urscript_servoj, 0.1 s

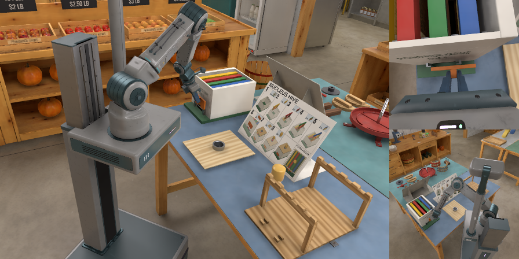R joints -69 53 30 107 -90 37 115, 96 562 870, 26 32 -91, 78 -63 0, 13. Torso joints 601. Base. Camera 671 -856 1668, -32 78 -54, 91 41 5
servoj([-1.2092, 0.9301, 0.5292, 1.8649, -1.5747, 0.6402, 2.0104])
rq_move(225)
set_torso([0.601])
set_base([0.000, 0.000, 0.0000])

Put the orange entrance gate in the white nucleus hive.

servoj([-1.2443, 0.9692, 0.5421, 1.7802, -1.5275, 0.6671, 1.9633])
rq_move(254)
set_base([0.000, 0.000, -0.0003])
